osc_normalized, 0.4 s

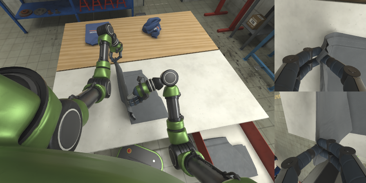R 339 150 1073, -33 45 -83, 50 -67 -56, 0, tips 0 -5 145, 12 3 148, -12 4 147. L 654 407 991, -12 19 -97, 53 -82 -23, 0, tips 0 7 146, 12 -5 147, -12 -5 147. Base. Head 20 60. Camera 97 25 1664, 46 17 -87, 34 -94 0

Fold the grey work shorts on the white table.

[-0.130, 0.170, 0.106, 0.037, 0.035, -0.035, 1.00, 0.000, 0.000, 0.000, 0.000, 0.000, 0.000, 0.000, 0.000, 0.000, 0.001, 0.004, 0.003, -0.023, -0.025, 0.001, 1.00, 0.000, 0.000, 0.000, 0.000, 0.000, 0.000, 0.000, 0.000, 0.000, 0.000, 0.000, 0.000, 0.000, 0.000]
